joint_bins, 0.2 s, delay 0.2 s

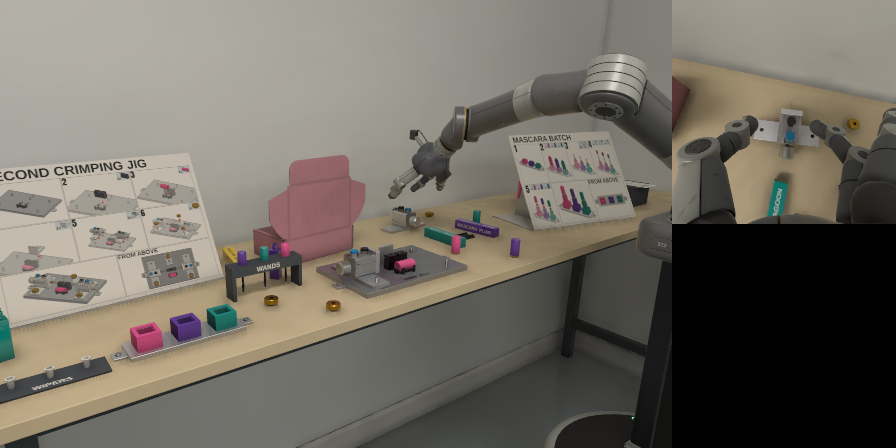R joints 6 59 -78 103 73 37 46, 370 -648 974, 6 -70 -72, -99 -15 5, 71, tips 0 -48 176, 30 125 157, 0 46 178, -30 125 157. Torso joints 690. Base. Camera 1395 465 1283, -55 -79 -27, -82 57 0

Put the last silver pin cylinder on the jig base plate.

130 129 129 127 128 128 129 120 128 128 128 128 128 128 128 128 128 128 128 128 128 128 128 128
